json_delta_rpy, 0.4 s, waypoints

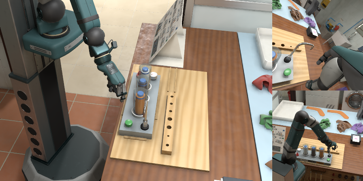R 470 -182 244, 0 0 -100, 90 -43 0, 37, tips 15 11 124, 15 82 125, 6 44 74. Base. Camera 923 -1009 1096, -31 68 -66, 90 43 3

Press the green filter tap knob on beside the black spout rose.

{"done": true}
